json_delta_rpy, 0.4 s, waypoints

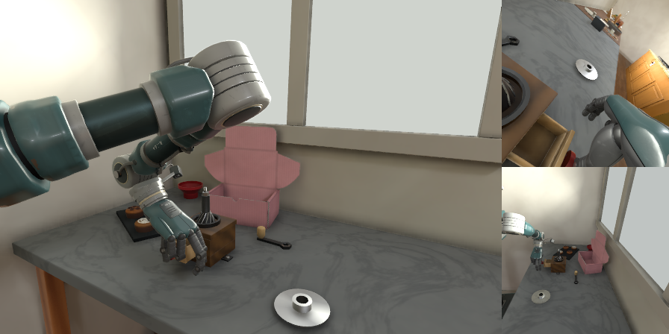R 404 -195 54, 1 -1 -100, -3 -100 1, 71, tips 12 4 124, 23 90 126, 6 89 126, -10 40 63, -22 40 57. Base. Camera -44 -585 398, 87 44 -23, 46 -89 1

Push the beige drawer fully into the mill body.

{"arm": {"position": {"x": 38.1, "y": -1.3, "z": 2.5}, "rotation": {"roll": -0.3, "pitch": -0.5, "yaw": 0.6}, "grip": 0.72, "thumb": {"thumb_x": 4.0, "thumb_y": 1.1, "thumb_z": 0.9}, "index": {"index_x": 0.0, "index_y": 0.7, "index_z": -0.1}, "middle": {"middle_x": 0.0, "middle_y": 0.2, "middle_z": 0.0}, "ring": {"ring_x": 0.0, "ring_y": 0.0, "ring_z": 2.0}, "little": {"little_x": 0.2, "little_y": 0.0, "little_z": 0.8}}, "base": {"forward": 0.0, "left": 0.1, "turn_left": 0.0}}
